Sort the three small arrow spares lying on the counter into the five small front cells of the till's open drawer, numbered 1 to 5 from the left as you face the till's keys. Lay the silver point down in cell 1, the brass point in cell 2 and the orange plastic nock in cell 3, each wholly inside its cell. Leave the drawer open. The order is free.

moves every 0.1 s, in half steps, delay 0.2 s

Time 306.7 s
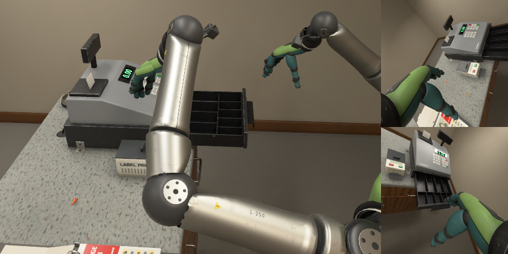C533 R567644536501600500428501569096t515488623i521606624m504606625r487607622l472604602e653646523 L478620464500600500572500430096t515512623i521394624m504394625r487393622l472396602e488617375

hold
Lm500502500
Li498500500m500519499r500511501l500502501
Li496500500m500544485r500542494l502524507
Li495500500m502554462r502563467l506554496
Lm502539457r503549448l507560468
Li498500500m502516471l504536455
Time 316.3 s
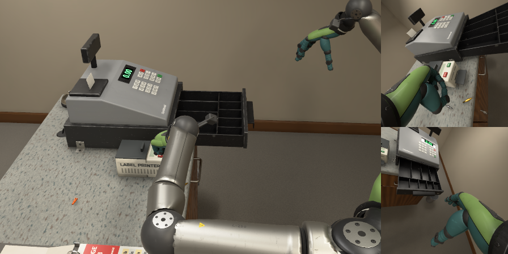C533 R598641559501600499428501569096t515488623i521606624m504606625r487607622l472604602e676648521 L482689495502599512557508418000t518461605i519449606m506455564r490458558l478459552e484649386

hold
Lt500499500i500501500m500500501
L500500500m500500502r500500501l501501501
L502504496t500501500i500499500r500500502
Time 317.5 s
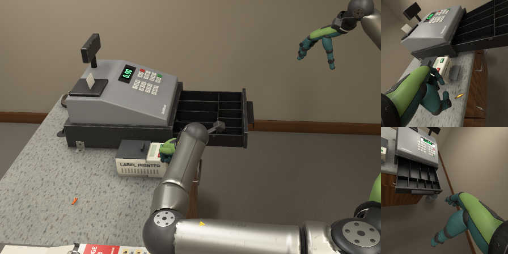C533 R600641561501600500428501569096t515488623i521606624m504606625r487607622l472604602e677648521 L487699494501600507559505419008t517470607i518436608m507458573r490460566l478460559e484651385

L500548500493500501500
L500534500
L501524502
L500512500
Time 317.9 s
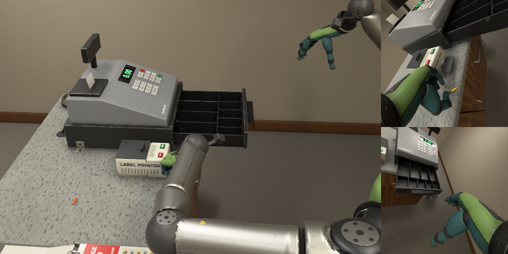C533 R600641561501600500428501569096t515488623i521606624m504606625r487607622l472604602e677648521 L487710493500600500558500418008t517470606i518436608m507457574r490460566l478460559e485654388

hold
hold
L505508503
L512518508
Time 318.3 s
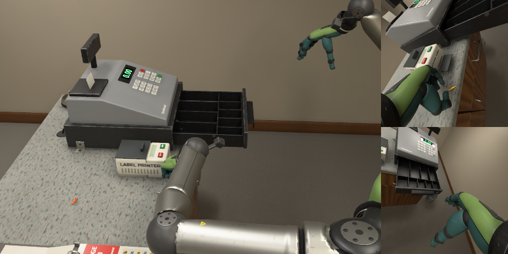C533 R600641561501600500428501569096t515488623i521606624m504606625r487607622l472604602e677648521 L487713493500600500558500419008t517470606i518436608m507457574r490460566l478460559e485656389

L512524508
L508524503
L504518502
L501512502
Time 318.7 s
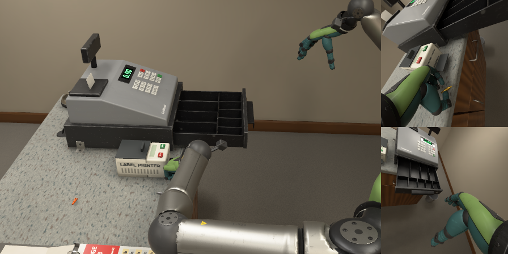C533 R600641561501600500428501569096t515488623i521606624m504606625r487607622l472604602e677648521 L489716495500600500558500418008t517470606i518436608m507457574r490460566l478460559e486657390

hold
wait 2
Lt500495500i500505500
hold
hold
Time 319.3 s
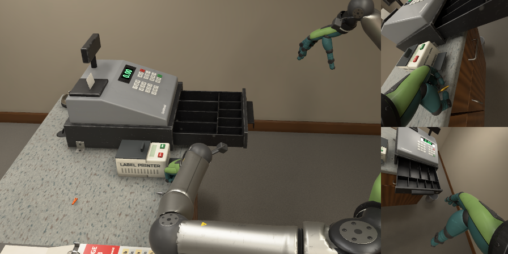C533 R600641561501600500428501569096t515488623i521606624m504606625r487607622l472604602e677648521 L490718495500600500558500419008t517470606i518436607m507457574r490460566l478460559e486659391

Li500505500
L500502500t500499500
Lt500498500i500505500
Lt500497500i500504500
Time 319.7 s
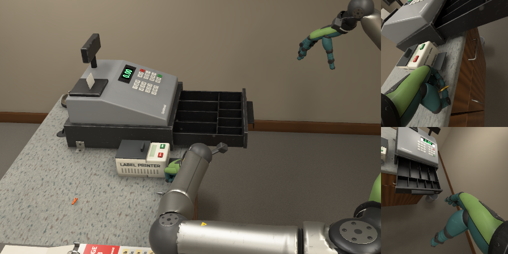C533 R600641561501600500428501569096t515488623i521606624m504606625r487607622l472604602e677648521 L490718495500600500558500419001t517465606i518441608m507457574r490460566l478460559e486659391

L502504499t500499500i500504500
Lt500500499i500501499r500500499
Lt501498498i501503498m500500497r500500497l501500498
hold
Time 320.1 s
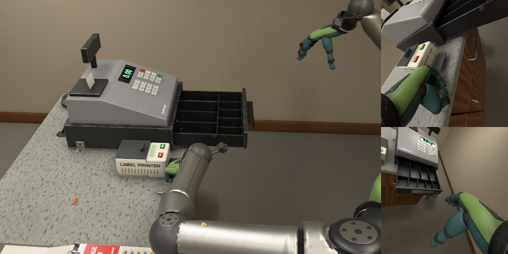C533 R600641561501600500428501569096t515488623i521606624m504606625r487607622l472604602e677648521 L490718495500600500558500419000t517464607i519445608m507457574r490460566l478460559e486659391

L500502500t500496498m500500497r500500497l501499497
Li500503499m500500497r500500497
Lm500500497r500500497l500500498
Lm500500497r500500497l500500498
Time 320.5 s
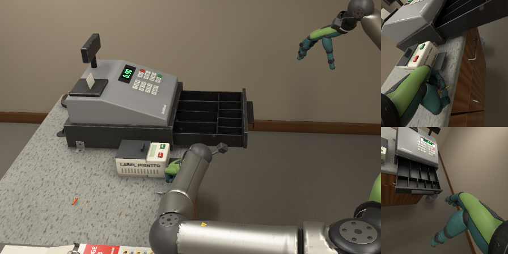C533 R600641561501600500428501569096t515488623i521606624m504606625r487607622l472604602e677648521 L490719495500600500558500419000t518464606i519446607m507457571r490460563l479460557e486659391

L500496500m500500497l500500498
L500486500
L498470501t501497499i501504498m500499498r500499498l500499498
L498454504501500502500
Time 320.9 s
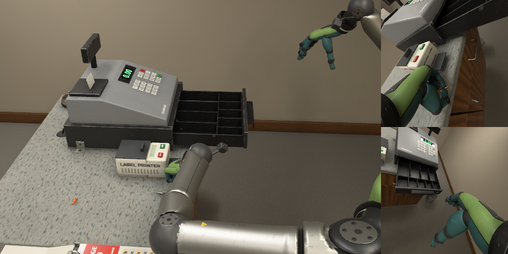C533 R600641561501600500428501569096t515488623i521606624m504606625r487607622l472604602e677648521 L490718495500600500558500419000t517464606i519446608m507457567r490460560l478460554e486659391

L498438513503498500500
L494426524504496499500r500498499
L490420537507494499500e504466526
L489418552510490499500e510466536
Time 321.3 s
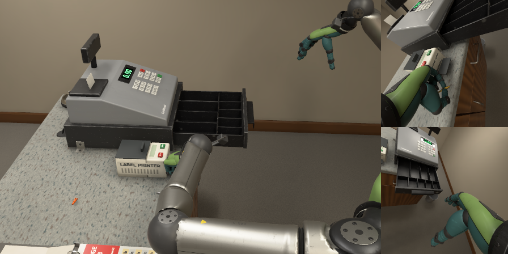C533 R600641561501600500428501569096t515488623i521606624m504606625r487607622l472604602e677648521 L489709496500600501559501419000t518464606i519446608m507456565r490459558l478459552e486655391

L491422563512488498500e516470550
L494428573512488498500
L503434584513488500500
L514450588514488501500
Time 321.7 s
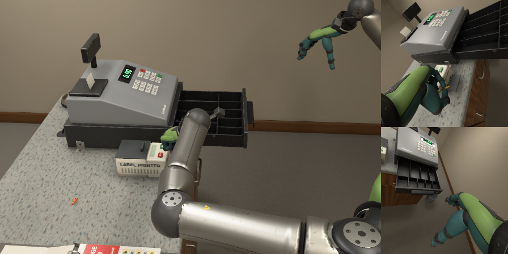C533 R600641561501600500428501569096t515488623i521606624m504606625r487607622l472604602e677648521 L487692507501600508564505423000t518464606i519446608m507456565r490457557l478459552e488649399

L524462593514488501500
L535474594514488501500
L547488592514488501500e559492578
L554498588513488502500e565494576
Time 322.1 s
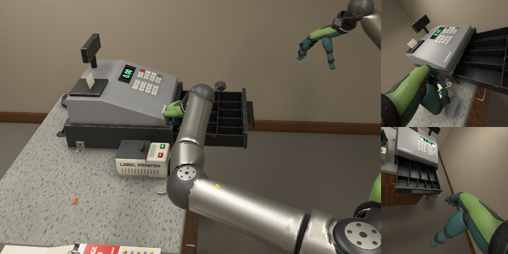C533 R600641561501600500428501569096t515488623i521606624m504606625r487607622l472604602e677648521 L490680526500599517570512430000t518464606i519446608m507456565r490457557l478459552e496645415

L564508585513488502500e571502574
L572516578513488502500e573510567
L576526567514488504500e573516558
L583534561514486504500e575520554
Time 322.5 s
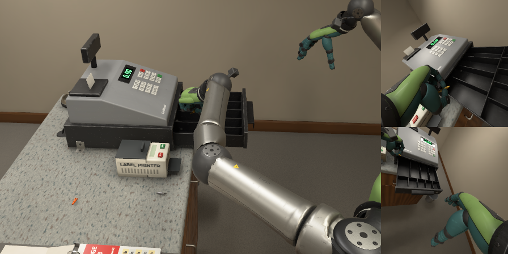C533 R600641561501600500428501569096t515488623i521606624m504606625r487607622l472604602e677648521 L501679546498597526576519438000t518464606i519446608m507456565r490457557l478459552e510644433

L580540550513488502500e573522546
L573544540510492502500
L560546530507494502500
L544544521
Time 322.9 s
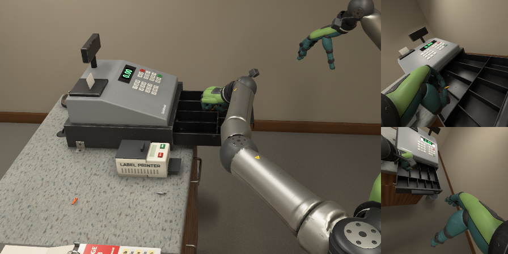C533 R600641561501600500428501569096t515488623i521606624m504606625r487607622l472604602e677648521 L516684558494594534581525446000t518464606i519446608m507456565r490457557l478459552e527648444

L526538512
L512530505
L504520502
hold
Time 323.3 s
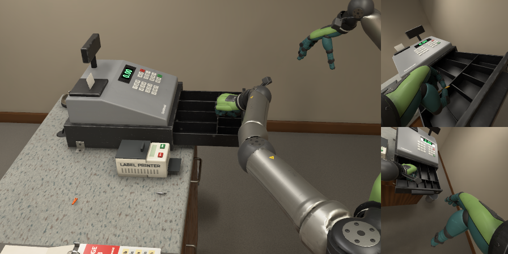C533 R600641561501600500428501569096t515488623i521606624m504606625r487607622l472604602e677648521 L528694565491592537582528450000t518464606i519446608m507456565r490457557l478459552e537653449

hold
hold
L505508506
L512518511
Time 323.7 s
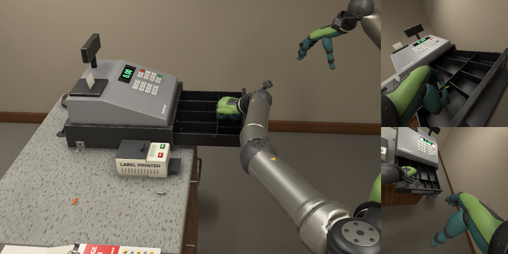C533 R600641561501600500428501569096t515488623i521606624m504606625r487607622l472604602e677648521 L529697565491592537582528450000t518464606i519446608m507456565r490457557l478459552e538655449

L513528510
L506532508
L503532503
L501528502
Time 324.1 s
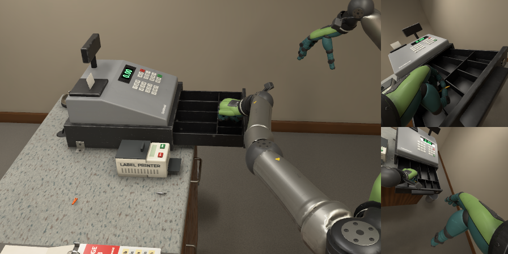C533 R600641561501600500428501569096t515488623i521606624m504606625r487607622l472604602e677648521 L531700567492592537582528450000t518464606i519446608m507456565r490457557l478459552e542656451

L500520500
L500514500
Lt500498500m500500499
hold
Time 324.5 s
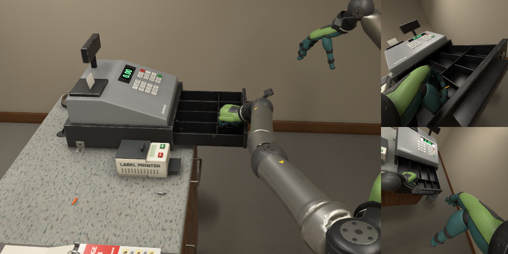C533 R600641561501600500428501569096t515488623i521606624m504606625r487607622l472604602e677648521 L531706567492592537582528450000t518464606i519446608m507456565r490457557l478459552e545659451

hold
L497504503t500499500i500502499
L494504505t500500499i500499500m500500501
Lt500501500
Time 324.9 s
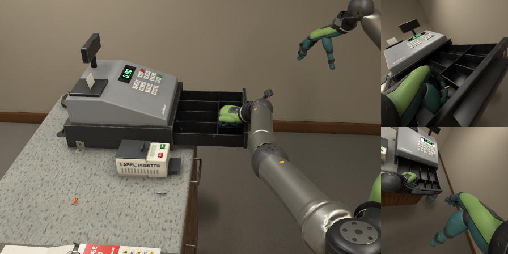C533 R600641561501600500428501569096t515488623i521606624m504606625r487607622l472604602e677648521 L531707567492593537582527450000t518464606i519446608m507456564r490457557l478459552e546660451

Lt500502500i500498500
L497498500t500503500i500497500
Lt500504501i500497500
L497488500t500504500i500497500
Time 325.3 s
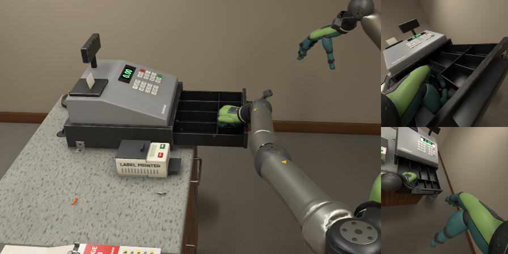C533 R600641561501600500428501569096t515488623i521606624m504606625r487607622l472604602e677648521 L530707568492592537582528450000t518465606i519445608m507456565r490457557l478459552e548660452

L500476500t500504500
L500462500t499501500i499497500m500500501r500501501l500501501
L502450499t499498500m500501505r500502503l501502503
L498434494500502500500m500500506r500503504l501502503e469462495
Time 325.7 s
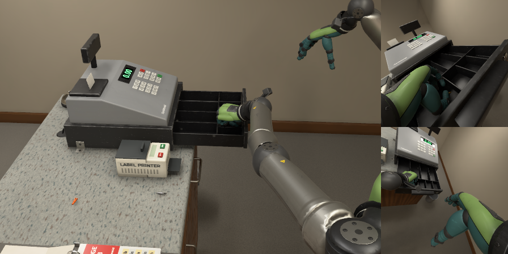C533 R600641561501600500428501569096t515488623i521606624m504606625r487607622l472604602e677648521 L530705568491592537582528450005t518469606i519441608m507456565r490457557l478459552e546659452

L488426486499504498500m500500506r500501506l501502503e451456486
L469444463496512498500l500500504
L450470438493520498500m499500503r500499503
L435486421492526499500r500500502l500500503
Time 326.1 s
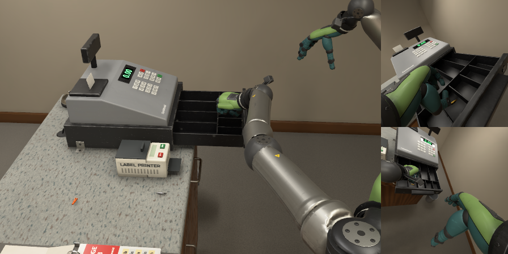C533 R600641561501600500428501569096t515488623i521606624m504606625r487607622l472604602e677648521 L529691566492592537582528449005t517467606i518439608m507456571r490460562l479461555e539651450

L437494417489530499500m500500501e383494415
L436500415489532499500e396494412
L434502417489532499500e411496411
L434502417487532500500e425498412
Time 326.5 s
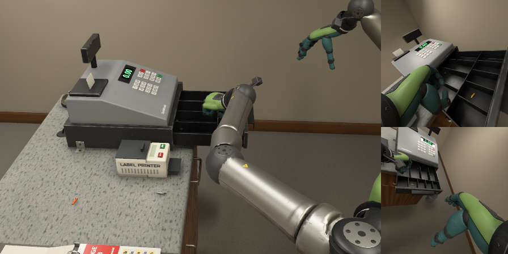C533 R600641561501600499428501569096t515488623i521606624m504606625r487607622l472604602e677648521 L517687551498595532571524434004t517467606i518439608m506456574r490460565l479461559e513649435

L434500417487534500500e436498413
L436500418488534502500e446498415
L434500417488532502500e453498417
L436500418488530502500e462498422
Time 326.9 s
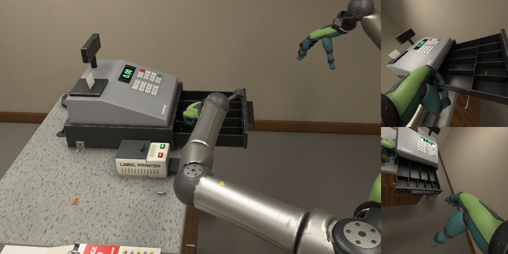C533 R600641561501600499428501569096t515488623i521606624m504606625r487607622l472604602e677648521 L504687533504597524553518417004t517467606i518439608m506456574r490460566l479461560e496649416

L436500418490532503500e468500425
L438502418491532505500e474502430
L437502420491530505500
L437504420490530506500
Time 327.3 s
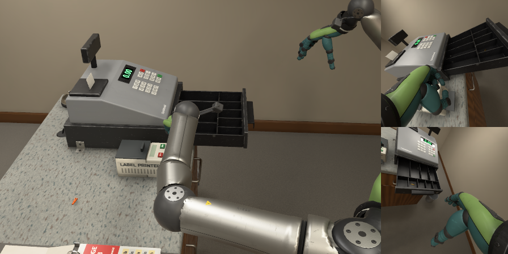C533 R600641561501600500428501569096t515488623i521606624m504606625r487607622l472604602e677648521 L489687514506599514532512406004t517467606i518439608m506456574r490460566l479461560e487648398

L437510420490532506500
L446530428491532508500
L452552438491530508500
L467572458492524506500e499524480
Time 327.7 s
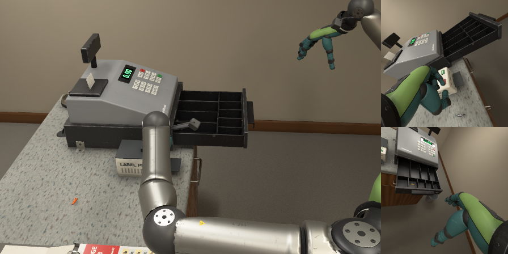C533 R600641561501600500428501569096t515488623i521606624m504606625r487607622l472604602e677648521 L476688496504600506508506401004t517467606i518439608m506456574r490460566l479461560e484650385

L483578480495518504500e502526496
L495572494497512503500e503526503
L499562498
L500544500
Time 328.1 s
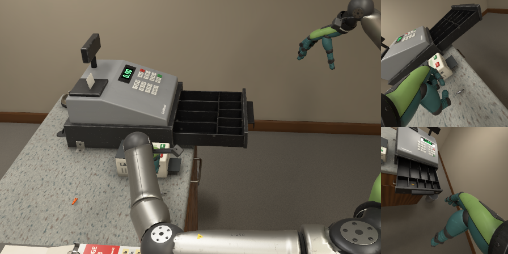C533 R600641561501600500428501569096t515488623i521606624m504606625r487607622l472604602e677648521 L468702486501600501490501401004t517467606i518439608m506456574r490460566l479461560e483655380

L500528500
L500514500
hold
hold
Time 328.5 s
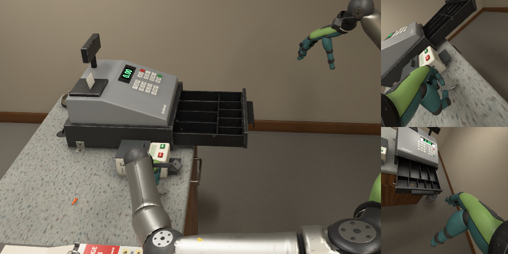C533 R600641561501600500428501569096t515488623i521606624m504606625r487607622l472604602e677648521 L468712486500600500487500401004t517467606i518439608m506456574r490460566l479461560e484660381

L507508499t500503500i499498500
L516516497i499497500
L516522497i500498500
L510522497i500499500
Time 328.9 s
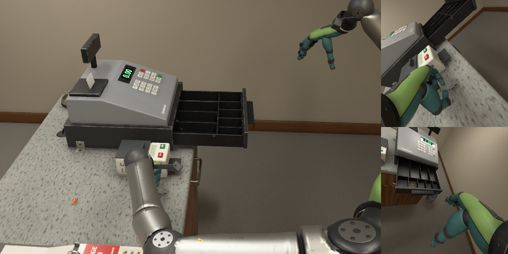C533 R600641561501600500428501569096t515488623i521606624m504606625r487607622l472604602e677648521 L469714486500600500488500401005t517468606i518438608m506456574r490460566l479461560e484660380

L504518499498500501500
L502510499
L501504502
hold
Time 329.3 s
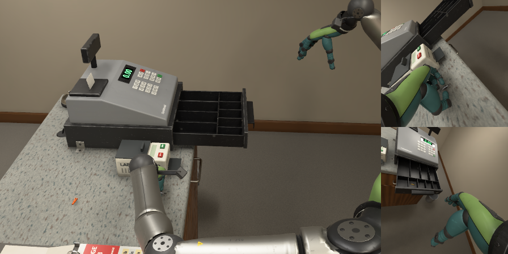C533 R600641561501600500428501569096t515488623i521606624m504606625r487607622l472604602e677648521 L471718485500600500488500401008t517470606i518436608m506456574r490460566l479461560e484662380

hold
hold
Lt500495500i500505500
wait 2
Li500505500
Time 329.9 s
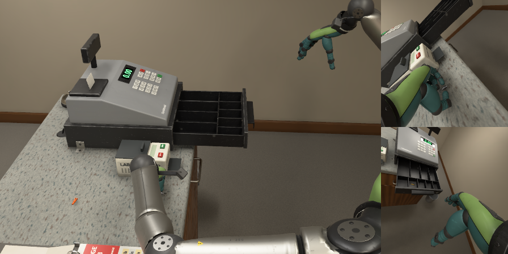C533 R600641561501600500428501569096t515488623i521606624m504606625r487607622l472604602e677648521 L471718485499600500488500401007t517469606i518437608m506456574r490460566l479461560e484662380

Lt500499500
Lt500498500i500505500
Lt500497500i500505500
Lt500501500i500500501
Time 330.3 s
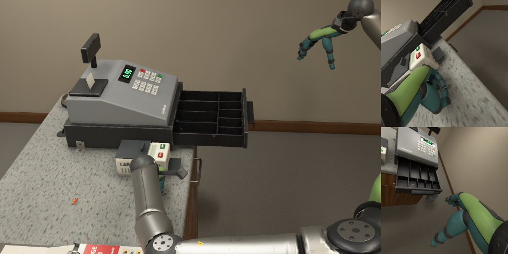C533 R600641561501600500428501569096t515488623i521606624m504606625r487607622l472604602e677648521 L471718485499600500488500401000t517465606i519444608m507456574r490460566l479461560e484662380

Lt500499499i500501499m500500499l500499499
L499504498t501497498i501503498m500500497r500500497l501500497
Ll501500497
Lt501496498m500500497r500500497l501500497
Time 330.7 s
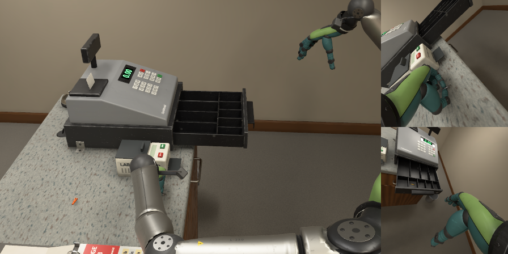C533 R600641561501600500428501569096t515488623i521606624m504606625r487607622l472604602e677648521 L471718485499600500488500401000t517465607i519445608m507456574r490460566l479461559e484662380

Li500503499m500500497r500500497l500500497
Lm500500497
Lt500497499m500500497r500500497l500499498
L500496500m500500497r499499498
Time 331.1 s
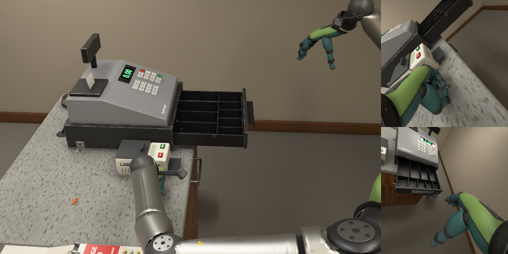C533 R600641561501600500428501569096t515488623i521606624m504606625r487607622l472604602e677648521 L471719485499600500488500401000t518463606i519446607m507456570r491460562l479461555e484662380

L500486500
L500470500i501504498m500499498r500499499l500499499
L500456500
L500440500502494499500
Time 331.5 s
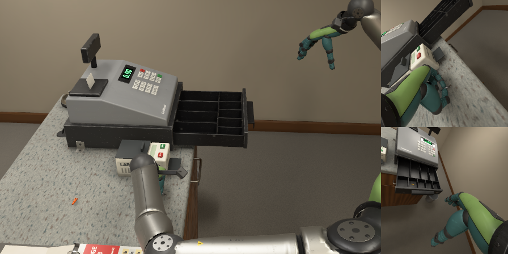C533 R600641561501600500428501569096t515488623i521606624m504606625r487607622l472604602e677648521 L471718485499600500488500401000t518463606i519446608m507456566r490460559l479460553e484661380

L500424500502488499500r499499499
L521422503503480500500
L550434510506472500500
L577454519506466500500e497470497
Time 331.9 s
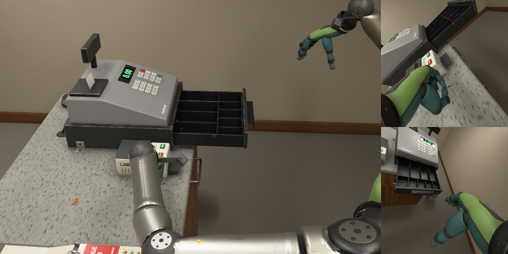C533 R600641561501600500428501569096t515488623i521606624m504606625r487607622l472604602e677648521 L471705485500600501492501400000t518463606i519446608m507455565r490459558l479459553e483657378

L591478530504466499500e500478518
L594492543504466499500e504490541
L592500553506464500500e509498563
L586500561506464500500e516500581
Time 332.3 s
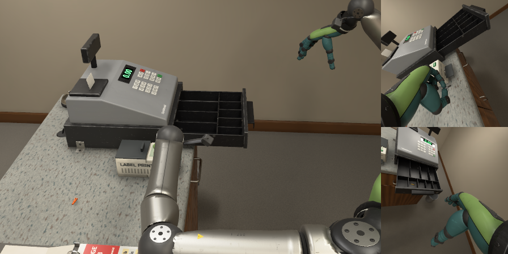C533 R600641561501600500428501569096t515488623i521606624m504606625r487607622l472604602e677648521 L486694489499600504515504401000t518463606i519446608m507455565r490458558l478459552e483651378

L578500567506466500500
L574500574504464502500
L569500578504464502500
L566498583505464503500e558498614
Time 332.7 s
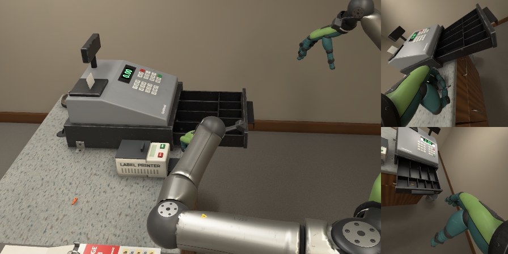C533 R600641561501600500428501569096t515488623i521606624m504606625r487607622l472604602e677648521 L504694502496600508540509409000t518463606i519446608m507455565r490458558l478459552e486651395

L557498585505466503500e568494610
L551498591504466505500e579494608
L545500593504464505500e594496607
L538500591504468505500e600498596
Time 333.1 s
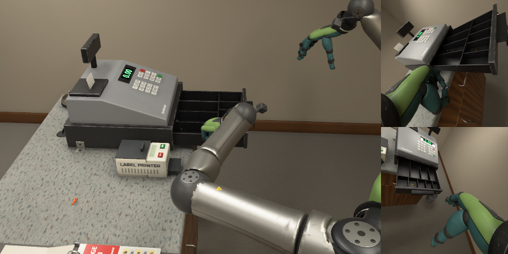C533 R600641561501600500428501569096t515488623i521606624m504606625r487607622l472604602e677648521 L518694520492599510563513423000t518463606i519446608m507455565r490458558l478459552e498651419

L530502588503476503500e601498582
L520506575503484503500
L513512562501492502500
L508518543501496502500
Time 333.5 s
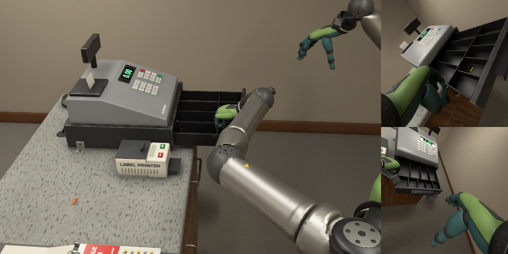C533 R600641561501600500428501569096t515488623i521606624m504606625r487607622l472604602e677648521 L527694540487599510578516440000t518463606i519446608m507455565r490458558l478459552e519650440

L502520524
L498516510
hold
hold
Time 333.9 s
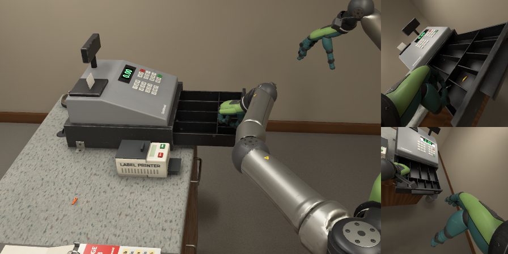C533 R600641561501600500428501569096t515488623i521606624m504606625r487607622l472604602e677648521 L529696550486599510581517444000t518463606i519446608m507455565r490458558l478459552e533652448

hold
L501512502
L501522504
L501532504502502499500
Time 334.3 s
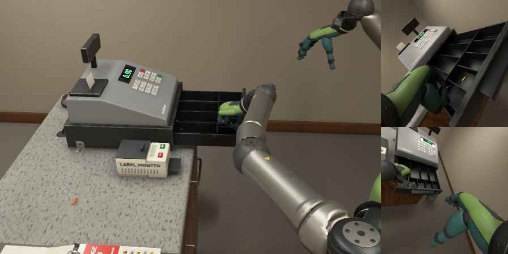C533 R600641561501600500428501569096t515488623i521606624m504606625r487607622l472604602e677648521 L529698550486598510581518444000t518463606i519446608m507455565r490458558l478459552e533652448

L500534500
L499532498
L500526500
L500518500
